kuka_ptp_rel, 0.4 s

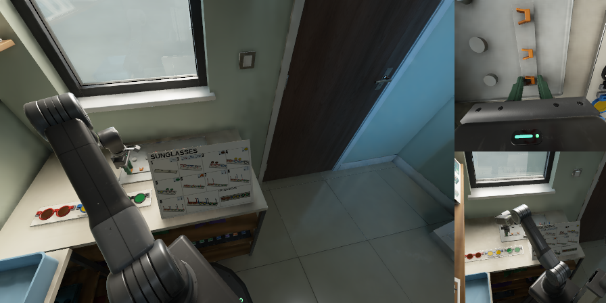R joints 7 69 60 0 51 118, 679 -141 27, 0 0 -100, -82 57 0, 29. Torso joints 493. Base. Head -46 45. Camera -111 -59 777, 49 -51 -71, -72 -69 0

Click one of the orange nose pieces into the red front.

GRIP(0.0)
